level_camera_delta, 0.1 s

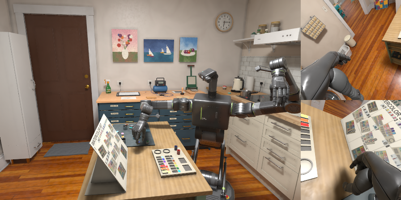R -66 556 1122, 1 100 -1, -55 -1 -84, 28, tips 15 17 124, 15 77 126, 6 44 74, -10 41 66, -21 39 60. L 675 234 956, 0 100 0, 39 0 92, 96, tips 15 12 123, 21 -106 124, 4 -106 125, -13 -107 122, -28 -104 102. Base. Camera 632, 0 23 97, 100 0 0

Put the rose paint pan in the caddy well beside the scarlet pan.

R468500548500478500499t500500500i500500500m500500500r500500500l500500500 L500500500 B500500500
